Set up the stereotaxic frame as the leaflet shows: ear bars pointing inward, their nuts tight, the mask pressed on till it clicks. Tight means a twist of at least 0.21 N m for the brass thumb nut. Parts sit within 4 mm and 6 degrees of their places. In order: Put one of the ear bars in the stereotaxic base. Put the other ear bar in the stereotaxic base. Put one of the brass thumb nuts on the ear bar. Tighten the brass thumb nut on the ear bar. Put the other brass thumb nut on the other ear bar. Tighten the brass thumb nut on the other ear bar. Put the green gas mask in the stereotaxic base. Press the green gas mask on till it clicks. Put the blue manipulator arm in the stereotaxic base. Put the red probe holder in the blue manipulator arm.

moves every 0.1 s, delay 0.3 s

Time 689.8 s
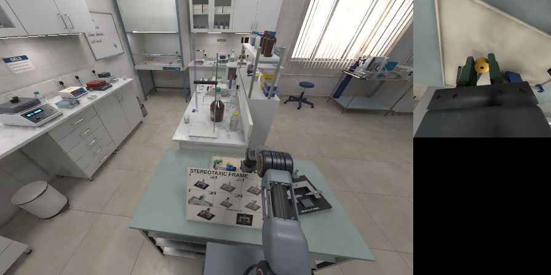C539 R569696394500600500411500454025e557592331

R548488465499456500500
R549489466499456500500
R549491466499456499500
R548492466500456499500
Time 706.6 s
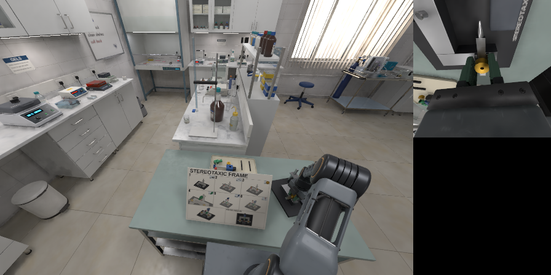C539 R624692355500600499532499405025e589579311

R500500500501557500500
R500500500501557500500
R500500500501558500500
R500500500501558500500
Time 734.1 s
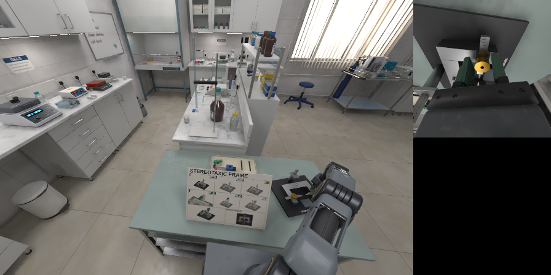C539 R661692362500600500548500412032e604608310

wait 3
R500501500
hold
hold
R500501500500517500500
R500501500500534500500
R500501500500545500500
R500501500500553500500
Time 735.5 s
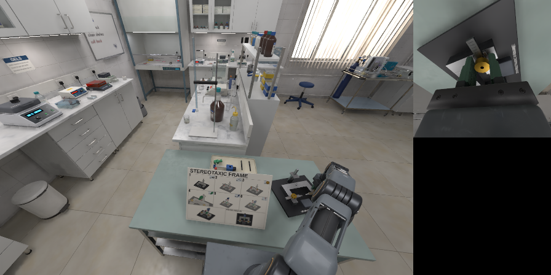C539 R661692362500600500483500401027e604608310

R500501501500556500500
R500501501500556500500
R500501501501557499500
R500501501501557499500
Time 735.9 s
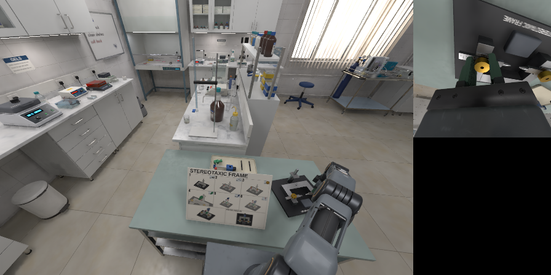C539 R661692362500600500414500449027e604608310

R500501500501556500500
R500501500500556500500
R500501500500557500500
R500500501501557500500
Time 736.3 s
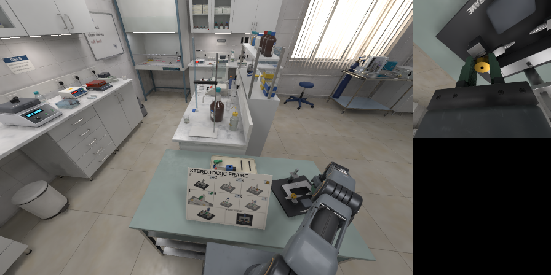C539 R661692363500600500406500533027e604608310

R500500501501556500500
R500500500501556500500
R500500500501557500500
R500500500501556500500
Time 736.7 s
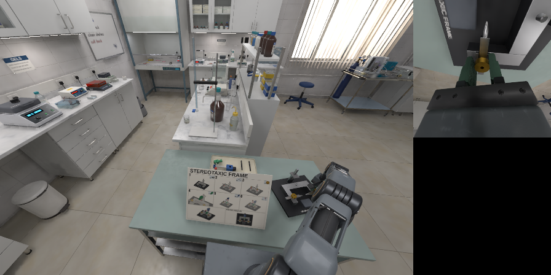C539 R661692362500600500465500594027e604608310

R500500500501556499500
R500500500501557499500
R500500500501557500500
R500500500501556500500
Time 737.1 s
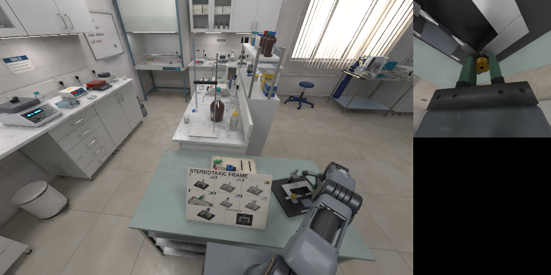C539 R661692362500600500549500587027e604608310

R500500500500556500500
R500500500500556500500
R500500500500549499500
R500500500500539499510
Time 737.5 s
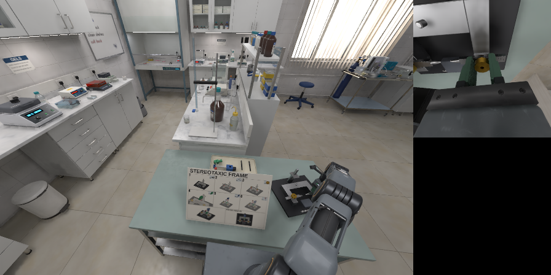C539 R661692362500600500598500519027e604608310

R500500500500523500508
hold
hold
hold
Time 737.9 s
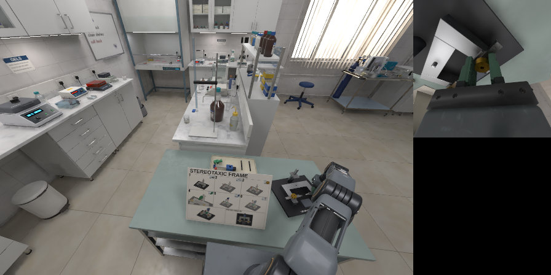C539 R661692362500600500585500448027e604608310

hold
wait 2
R500500500500483499500
R500500500500465500500
R500499500500453500500
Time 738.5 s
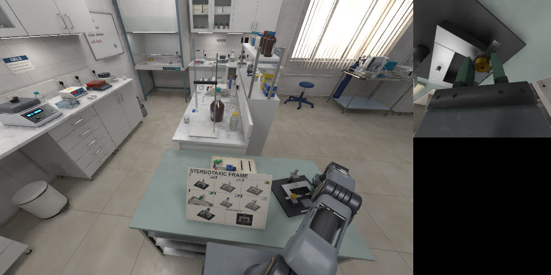C539 R661692362500600500582500442035e604608310

R500500500500446500500
R500500500500443500500
R500500500499443500500
R500500500499443500500
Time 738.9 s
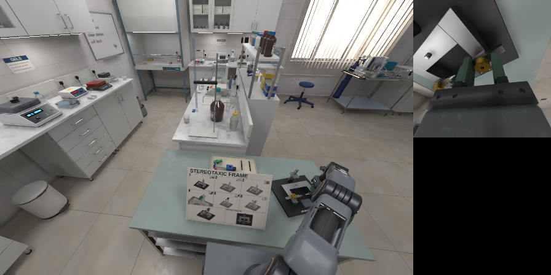C539 R661692362500600500599500485035e604608310

R500500500500442500500
R500500500500442500500
R500500500499443500500
R500500500499442500500
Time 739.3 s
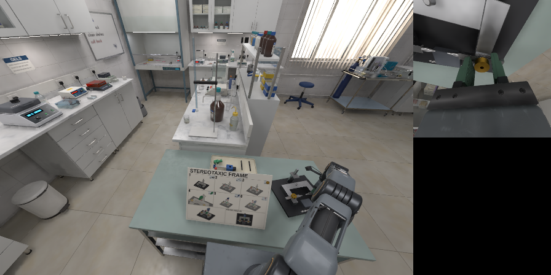C539 R661692363500600500575500566035e604608310

R500500500500442500500
R500500500500443500500
R500500500499443500500
R500500500499442500500
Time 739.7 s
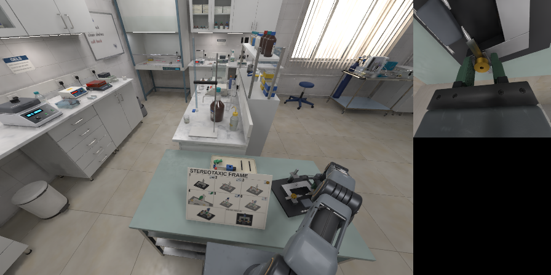C539 R661692363500600500495500600035e604608310

R500500500499442500500
R500499500499442500500
R500500500500442500500
R500500500500443500500
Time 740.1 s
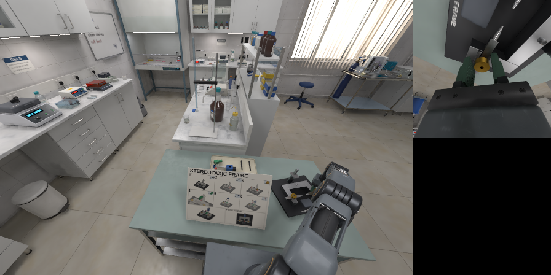C539 R661692363500600500419500559035e604608310

R500500500499443500500
R500500500499442500500
R500500500500442500500
R500500500500443500500
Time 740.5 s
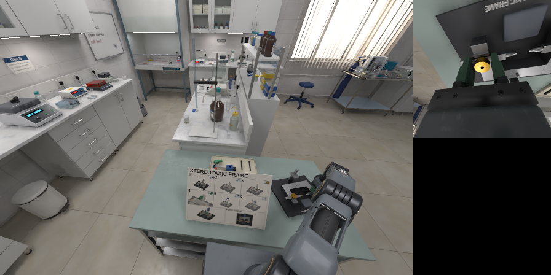C539 R661692362500600500403500475035e604608310

R500500500499444500500
R500500500499450500500
R500500500500460500465
R500500500500477500500
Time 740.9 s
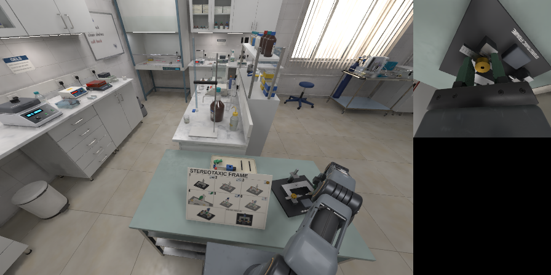C539 R661692363500600500459500409035e604608310

hold
hold
hold
hold
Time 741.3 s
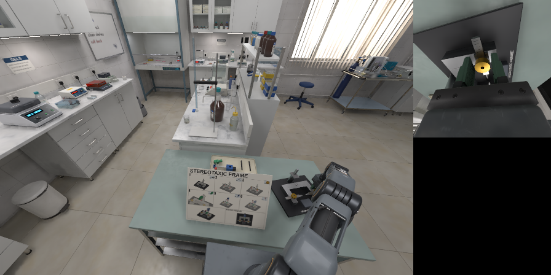C539 R661692363500600500517500401035e604608310

hold
hold
R500500500500517500500
R500500500501535500500
R500500500501546500500
